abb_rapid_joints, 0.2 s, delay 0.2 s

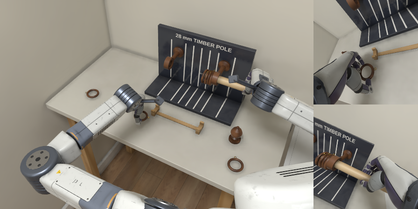R joints 88 5 -81 81 31 -72 90, 676 128 185, 38 28 -88, 92 -9 37, 22, tips 14 28 124, 20 65 125, 4 65 125, -12 64 122, -28 63 109. L joints 29 81 -29 105 60 -63 42, 528 484 44, 0 -3 -100, -95 -30 1, 31, tips 16 -15 108, 16 -78 108, 6 -44 64, -10 -42 57, -22 -42 52. Torso joints 636. Base. Camera -138 130 866, 65 28 -71, 38 -93 -2
T_ROB_R: MoveAbsJ [88.3,5.0,-81.3,81.4,30.6,-72.3,89.6], vmax, fine, tool0;
T_ROB_R: g_MoveTo 21.8;
T_ROB_R: Set_thumb [14.4,28.0,124.3];
T_ROB_R: Set_index [20.2,64.9,125.0];
T_ROB_R: Set_middle [4.1,64.7,124.9];
T_ROB_R: Set_ring [-12.0,63.7,121.7];
T_ROB_R: Set_little [-27.5,63.4,109.1];
T_ROB_L: MoveAbsJ [28.8,80.7,-28.7,104.9,59.8,-63.2,42.3], vmax, fine, tool0;
T_ROB_L: g_MoveTo 31.4;
T_ROB_L: Set_thumb [15.8,-15.0,108.4];
T_ROB_L: Set_index [16.2,-78.3,108.2];
T_ROB_L: Set_middle [6.3,-44.5,63.8];
T_ROB_L: Set_ring [-9.8,-42.3,56.9];
T_ROB_L: Set_little [-21.6,-42.0,51.5];
Set_torso [636.2];
Set_base [0.0,0.0,0.0];

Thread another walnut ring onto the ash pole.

T_ROB_R: MoveAbsJ [88.4,4.9,-81.3,81.3,30.6,-72.5,89.6], vmax, fine, tool0;
T_ROB_R: g_MoveTo 6.6;
T_ROB_R: Set_thumb [15.5,56.1,114.2];
T_ROB_R: Set_index [19.9,51.6,120.7];
T_ROB_R: Set_middle [4.6,56.6,121.7];
T_ROB_R: Set_ring [-12.0,59.2,119.6];
T_ROB_R: Set_little [-26.9,61.1,108.4];
T_ROB_L: MoveAbsJ [39.7,76.1,-26.2,92.5,82.8,-74.1,40.1], vmax, fine, tool0;
T_ROB_L: g_MoveTo 16.4;
T_ROB_L: Set_thumb [15.8,-19.8,107.5];
T_ROB_L: Set_index [17.0,-72.7,106.9];
T_ROB_L: Set_middle [6.3,-44.4,63.7];
T_ROB_L: Set_ring [-9.8,-42.8,56.4];
T_ROB_L: Set_little [-21.3,-42.0,51.4];
Set_torso [635.3];
